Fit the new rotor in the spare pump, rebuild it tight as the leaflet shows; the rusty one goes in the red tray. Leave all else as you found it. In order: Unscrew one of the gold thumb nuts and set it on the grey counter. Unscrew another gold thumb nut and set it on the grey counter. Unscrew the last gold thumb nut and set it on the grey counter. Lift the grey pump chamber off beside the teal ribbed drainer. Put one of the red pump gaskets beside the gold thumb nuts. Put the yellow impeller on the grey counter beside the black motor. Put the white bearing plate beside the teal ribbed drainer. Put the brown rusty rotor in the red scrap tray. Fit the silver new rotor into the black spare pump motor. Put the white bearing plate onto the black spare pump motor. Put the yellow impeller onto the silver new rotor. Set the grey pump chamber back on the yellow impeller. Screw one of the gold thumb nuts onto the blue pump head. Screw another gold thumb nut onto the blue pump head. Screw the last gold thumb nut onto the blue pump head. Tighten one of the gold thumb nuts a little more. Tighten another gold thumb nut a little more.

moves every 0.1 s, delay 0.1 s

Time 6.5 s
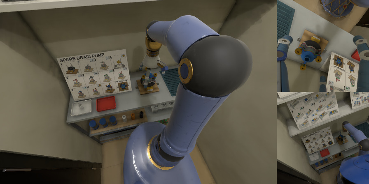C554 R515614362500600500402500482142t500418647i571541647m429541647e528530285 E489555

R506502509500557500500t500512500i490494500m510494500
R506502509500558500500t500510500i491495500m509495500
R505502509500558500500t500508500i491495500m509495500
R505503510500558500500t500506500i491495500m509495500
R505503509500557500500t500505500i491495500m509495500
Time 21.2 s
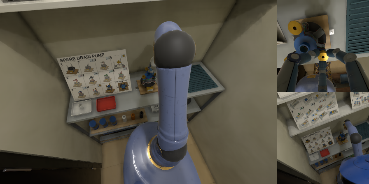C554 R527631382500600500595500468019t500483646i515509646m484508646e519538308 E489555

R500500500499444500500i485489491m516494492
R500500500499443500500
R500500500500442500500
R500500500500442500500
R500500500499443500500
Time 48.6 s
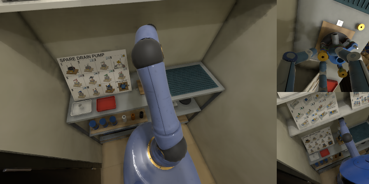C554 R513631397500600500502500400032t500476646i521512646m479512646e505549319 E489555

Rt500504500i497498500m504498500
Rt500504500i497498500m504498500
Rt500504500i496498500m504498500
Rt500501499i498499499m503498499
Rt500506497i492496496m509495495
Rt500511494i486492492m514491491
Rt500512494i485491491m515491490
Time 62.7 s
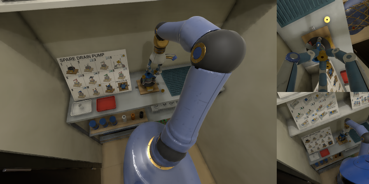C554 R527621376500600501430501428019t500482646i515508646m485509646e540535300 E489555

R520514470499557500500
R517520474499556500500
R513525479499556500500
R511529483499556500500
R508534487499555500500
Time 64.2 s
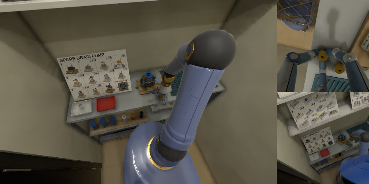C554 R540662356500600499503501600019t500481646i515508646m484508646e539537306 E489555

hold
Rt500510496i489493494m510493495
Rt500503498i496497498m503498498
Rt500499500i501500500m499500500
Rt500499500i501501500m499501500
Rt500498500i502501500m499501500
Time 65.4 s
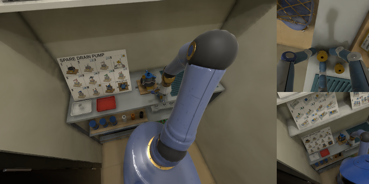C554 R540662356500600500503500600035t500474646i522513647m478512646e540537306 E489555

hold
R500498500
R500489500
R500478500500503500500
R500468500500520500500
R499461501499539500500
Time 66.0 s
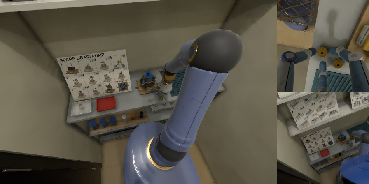C554 R540656356500600500507500600035t500474646i523513647m478513646e539535302 E489555

R497458503499550500500m499500500
R495459504499552500500
R493461505500554500500
R491464506500553500500
R488467508499554500500
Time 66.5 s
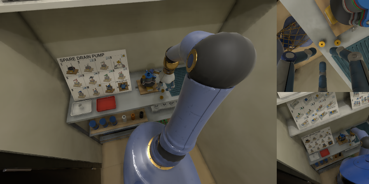C554 R537636358500600501582500557036t500474646i523513647m477513646e533531290 E489555

R485471510499554500500
R480477513500553500500
R476482515500553500500
R470489519500553500500
R465495522500554500500
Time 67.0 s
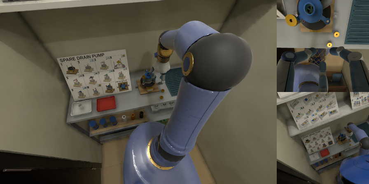C554 R527623364500600500594500465036t500474646i523513647m477513646e531531289 E489555

R463500524500553500500
R464502523500551500500e493508524
R474503516501538501500
R485504509501524501500e491504508
R492504504500516500500e481503503
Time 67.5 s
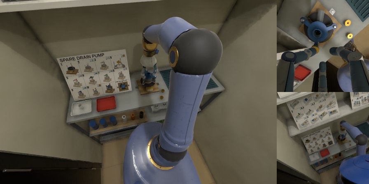C554 R511623374500600500539500408036t500474646i523513647m477513646e527534299 E489555

R493504504500514499500e469504501
R492503505501514499500e461505499
R492502505501514500500e458507499
R493504504501512500500e462509500
R497514503501507499500e475509502
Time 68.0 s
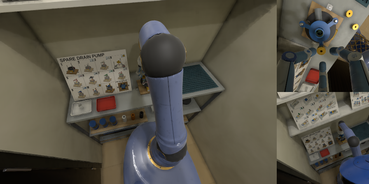C554 R507625376499600499513499401036t500474646i523513647m477513646e511537300 E489555

R500520501e488506505
R501515500
hold
hold
hold
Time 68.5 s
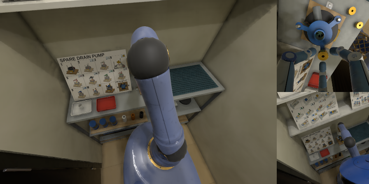C554 R507631377500600500510500400036t500474646i523513647m477513646e504539302 E489555

Rt500503500i497498500m503499500
R501500500t500508500i492495500m508496500
R501500501t500501500i497498499m502499499
Rt500499500i499500500m500500501
Rt500503500i497498500m503499500
Rt500504501m503498501
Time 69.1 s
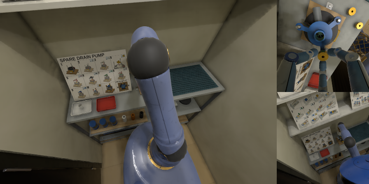C554 R507631377500600500510500400028t500478646i519511646m481511646e504539302 E489555

Rt500504500i496498500m505497500
Rt500502500i498499499m502499500
Rt500504498i494497497m505497497
Rt500507497i490494495m509495495
Rt500509496i487493494m511494494
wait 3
R500499500500493500500
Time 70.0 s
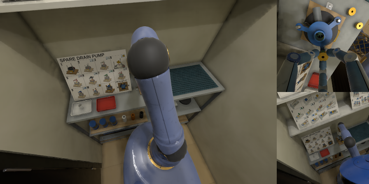C554 R507632377500600500510500400020t500482646i516509646m485509646e504539302 E489555

R500499500500473500500
R500499500500454500500
R500499500499444500500t500509496i488492493m512494494
R500500500499443500500t500510495i486491492m514493493
R500500500499443500500t500511494i485490491m515492491
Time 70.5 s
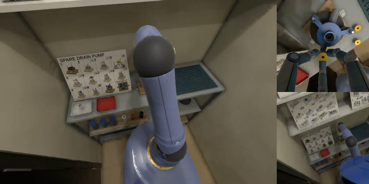C554 R507631377500600500561500421020t500482646i515509646m484508646e508538302 E489555

R500499499499443500500m516492491
R500500499499444500500
R500500500500443501500
R500499500500443501500
R500500500499444500500
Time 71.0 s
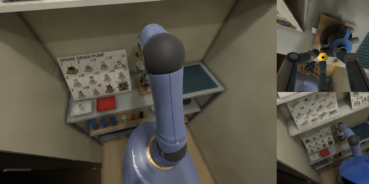C554 R507631377500600500599500511019t500483645i515509646m485509646e513537303 E489555

R500500500499444500500
R500500500499442500500
R500500500500443500500
R500500500500444500500
R500500500499443500500
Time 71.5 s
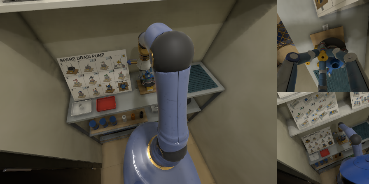C554 R507631377500600500542500591019t500482645i515508646m484508646e517537304 E489555

R500500500499443500500
R500500500499443500500
R500500500500443500500
R500500500500443500500
R500500500499443500500
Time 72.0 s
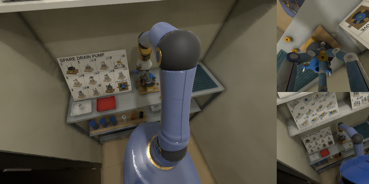C554 R507631377500600500444500583019t500482645i515508646m484508646e521536305 E489555

R500500500499443500500e503501502
R500500500500443500500
R500500500500443500500
R500500500500444500500
R500500500500444500500
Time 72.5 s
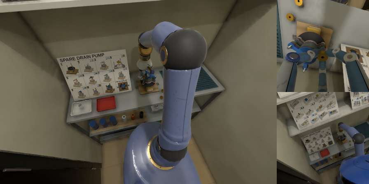C554 R507631377500600500400500495019t500482645i515508646m485508646e523536305 E489555

R500500500500442500500
R500501500500442500500
R499501500500443500500
R499500500500444500500
R500500500500448500500t500512495i485493492m515493492
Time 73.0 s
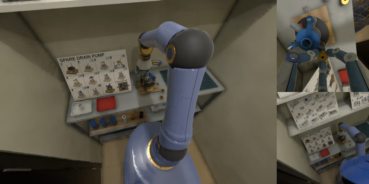C554 R507631377500600500452500412019t500482645i516508646m485508646e527537306 E489555

R500501500500458500500
R499501500500469500500
R499501500499476500500e515503505
R499502499499477501500e534507511
R500501500500481501500e539509511
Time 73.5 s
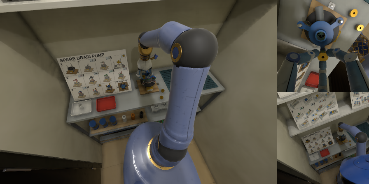C554 R507631377501600500520500402019t500482646i516508646m485508646e531537307 E489555

R500500500501490501500
hold
hold
R500500500t500509496i488493494m512494494e505502503
R500499500499504500500t500503499i495497498m505498498e507503503
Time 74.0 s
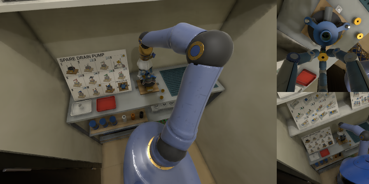C554 R507631377500600501537500407019t500483646i515509646m485509646e541539310 E489555

R500499500499523500500t500499500i501500500m499500500e502501501
R500500500500544500500t500499500i501501500m499500500
R500500500500555500500t500498500i501501500m498500500
R500500500500557500500t500498500i501502500m498500500
R500500500499557500500t500497500i502502500m498501500
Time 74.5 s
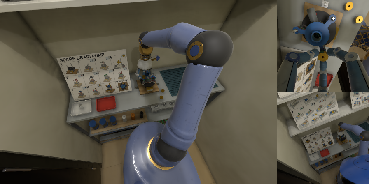C554 R507631377500600500486500401024t500481646i518509646m483510646e540539310 E489555

R500500500500557500500
R500500500500557500500t500498500m498501500
R500500500500557500500t500498500i502501500m498501500
R500499500499557500500
R500499500499557500500i501501500
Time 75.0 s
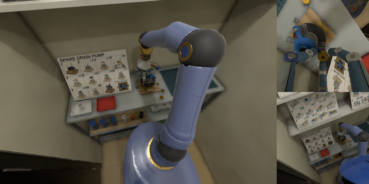C554 R507631377500600500408500460029t500477646i520511646m480511646e534537308 E489555

R500500500499557500500m499501500
R500500500500556499500
R500500500500557499500
R500500500500557500500
R500500500500557500500
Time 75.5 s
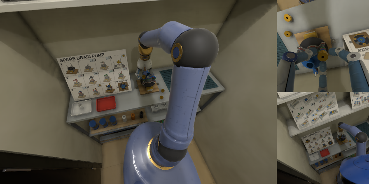C554 R507631377500600500419500558032t500476646i521512646m479512646e530537307 E489555

R500499500500557500500
R500499500500557500500
R501500500500557500500
R501500500500556500500
R500500500500556500500
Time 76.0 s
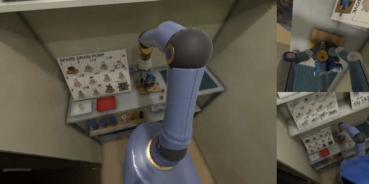C554 R507631377500600500508500600032t500476646i521512646m479512646e526537306 E489555

R500500500500556500500
R500500500500557500500
R500500500500557500500
R500499499500557499500
R500500499500557499500
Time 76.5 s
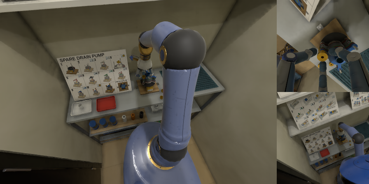C554 R507631377499600500589501546032t500476646i521512646m479512646e523537305 E489555

R500500500501557500500
R500500500501557500500
R500499500500557500500
R500500500500556500500e497500500
R500500500500554499500
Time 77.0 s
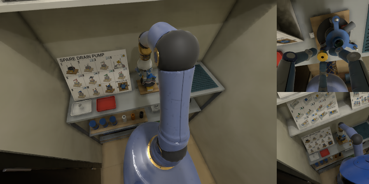C554 R507631377499600500585500447032t500476646i521512646m479512646e519537304 E489555

R500500500500542499500
R499500500500530500500
R500499500501523500500
R501500500500521500500e482502496
R500500499500520500500e464506495
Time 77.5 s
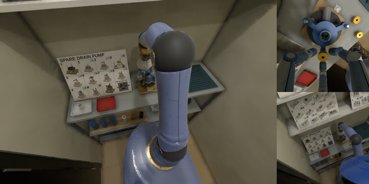C554 R507631377500600500530500405032t500476646i521512646m479512646e517537304 E489555

R498498500501514499500e466506494
R499498500501507499500
R502499501
hold
hold
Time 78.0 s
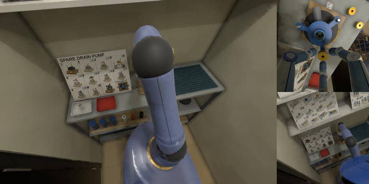C554 R507631377500600500509500400032t500476646i521512646m479512646e506539302 E489555

Rt500504500i496498500m504498500
hold
Ri496498500m504498500
Rt500504500i496498500m504497500
Ri496498500m504497500
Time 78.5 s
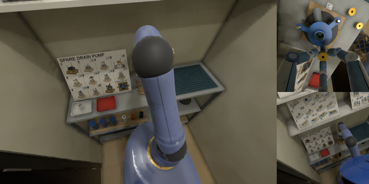C554 R507631377500600500509500400024t500480646i517510647m482511646e506539302 E489555

Rt500504501i500499500m499500500
Rt500501499i496498498m504498498
Rt500506497i490494495m510494495
Rt500511494i484491491m517490491
R500500500500499500500i483491491
R500500500500483500500
R500500500499462500500
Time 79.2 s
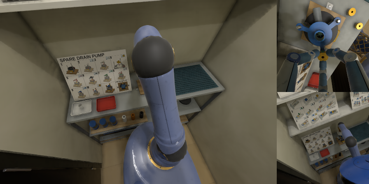C554 R507631377500600500512500401019t500483646i515508646m484509646e506539302 E489555

R500500500499448500500i485492492
R500500500500444500500
R500500499500443500500
R500500499499442500500
R500500499499442500500
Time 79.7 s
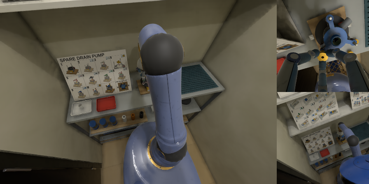C554 R507631377500600500588500452019t500483646i515508646m484508646e511537303 E489555

R500500499499444500500
R500500499500443500500
R500501499500443500500
R501501499499443500500
R501501500499443500500
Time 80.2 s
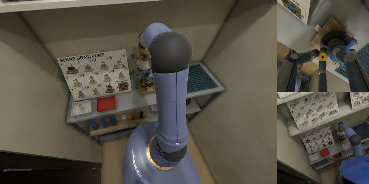C554 R507631377500600501587500549019t500483646i515508646m484508646e516537303 E489555

R501501500499443500500
R501501500500444500500m517493491
R501501500500443500500
R501501500499442500500
R501501500499443500500
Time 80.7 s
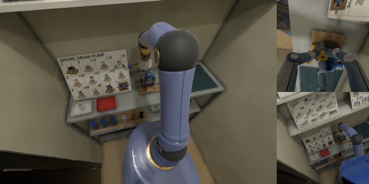C554 R507631377500600500503500600019t500483646i515508646m484509646e519536304 E489555

R501501500500443500500
R501501501500443500500
R501501501499444500500
R501501501499443500500
R501501501500443500500
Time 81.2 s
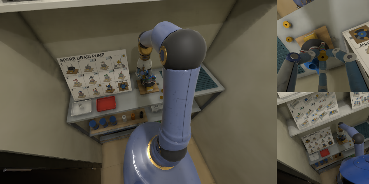C554 R507631377500600500416500554019t500483646i515508646m484509646e523536305 E489555

R500501501500444500500e503500501
R500501501500443500500
R500501501500442500500
R500501501500443500500
R500501501500443500500
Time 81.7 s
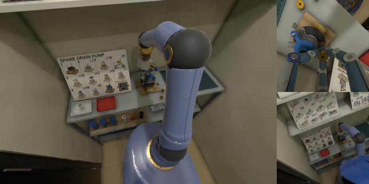C554 R507631377500600500410500456019t500483646i515508646m484509646e526536306 E489555

R500501501500443500500
R500501500500443500500
R500501500500444501500
R500501500500453501500t500511495i485494493m516492492
R499501500500467500500
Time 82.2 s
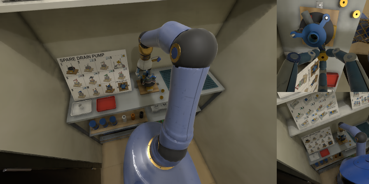C554 R507631377500600500490500401019t500483646i515508646m484509646e529537306 E489555

R499502500500474500500
R499503499499477500500e519504507
R499502499499478500500e538509512
R500501500500485501500e534509510
hold
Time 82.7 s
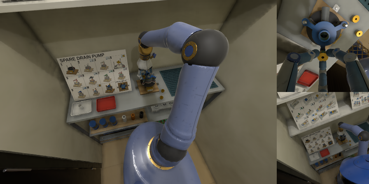C554 R507631377501600500534499406019t500483646i515509646m484509646e537538309 E489555

hold
hold
Rt500507497i491496496m510495495
R499500499500504500500t500501499i498499499m502499499e506502502
R500500499500523500500t500499500i501500500m499500500e504501501
R500501499500544500500t500499500i501501500m499501500
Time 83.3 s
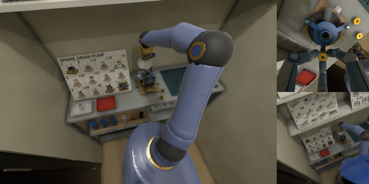C554 R507631377500600500536500407020t500482646i516509646m484509646e542540310 E489555

R499501499499555500500t500498500i501502500m499501500
R500500500499558500500t500498500i501502500m498501500
R501500500500557500500t500497500i503502500m497501500
R500500500500556500500t500497500i502501500
R499500500500556500500t500498500i503501500m498501500
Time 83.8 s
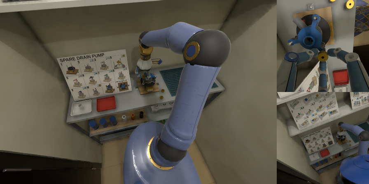C554 R507631377500600500448500415026t500479646i518511646m481511647e538538309 E489555

R500500501500558500500t500498500i502501500
R500499500500557500500m499501500
R500499499499557500500
R500500500499556500500
R500500500500557500500
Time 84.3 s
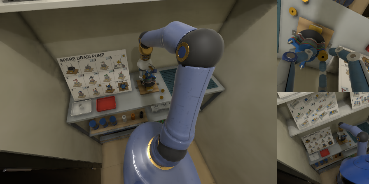C554 R507631377500600500400500500032t500476646i521512646m479512647e533537307 E489555

R500500500500557500500
R500500500500556500500
R500500501500556500500
R500500500500557500500
R500500500500557500500
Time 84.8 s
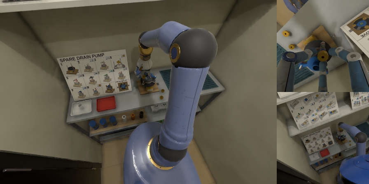C554 R507631377500600500448500585032t500476646i521512646m479512647e529537306 E489555

R500500500500557500500
R500499500500557500500
R500499499500557500500
R500500500500557500500
R500500500500556500500
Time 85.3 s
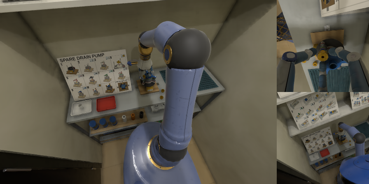C554 R507631377500600500547500588032t500476646i521512646m479512647e525536305 E489555

R500500500500556500500
R500500500500557500500
R500500500500557500500
R500500500500557500500
R500499500500558500500
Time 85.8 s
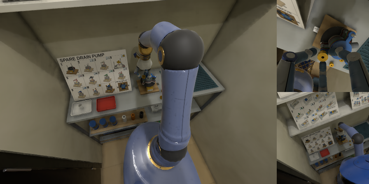C554 R507631377500600500600500507032t500476646i521512646m479512647e521536305 E489555

R501500500500558499500
R500500500500557499500
R500500499501554500500e497500498
R500499499501542500500
R501499500500530500500
